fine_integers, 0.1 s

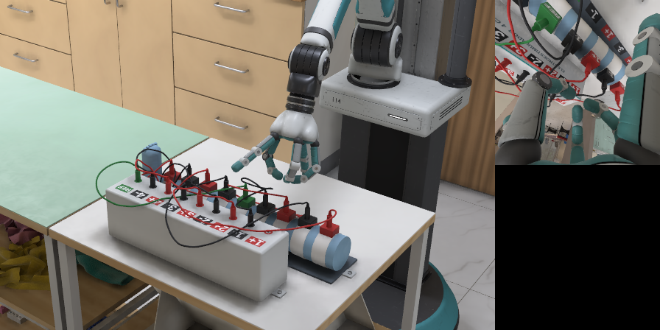R 698 135 174, 42 7 -91, 15 98 15, 20, tips 0 -18 132, 112 -36 130, 11 14 133, -11 15 132, -113 -37 129. Base. Camera 1972 957 1006, -72 -52 -46, -59 81 1
69793,13540,17372,2515,27030,1610,2018,0,-1803,13207,11197,-3643,13002,1053,1429,13253,-1096,1491,13211,-11287,-3686,12910,0,0,0

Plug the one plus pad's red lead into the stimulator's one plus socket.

68730,13053,19462,4283,27199,1860,1684,0,-1552,13047,11206,-3652,12985,910,1217,13091,-948,1297,13117,-11206,-3647,13001,0,-1,0
